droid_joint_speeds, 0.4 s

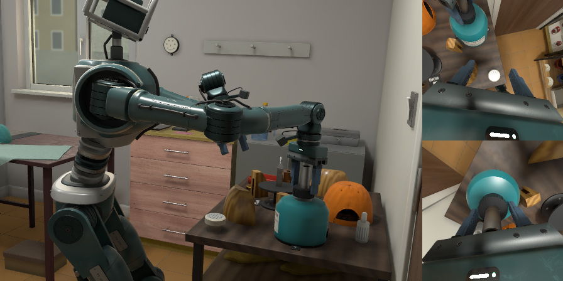R joints 83 27 -81 64 -99 94 8, 586 -192 954, 0 -1 -100, -47 88 -1, 68. L joints 73 -2 -66 104 -125 98 45, 389 -143 1046, 32 -35 -88, -74 -67 -1, 77. Torso joints 405. Base. Camera 250 -1329 1284, 6 98 -18, 100 -5 5

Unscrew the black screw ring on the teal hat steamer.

[-0.04, -0.01, 0.08, -0.01, -0.05, 0.04, 2.07, 0.38, 0.00, 0.00, 0.00, 0.00, 0.00, 0.00, 0.00, 0.30, 0.000, 0.000, 0.000, 0.000]
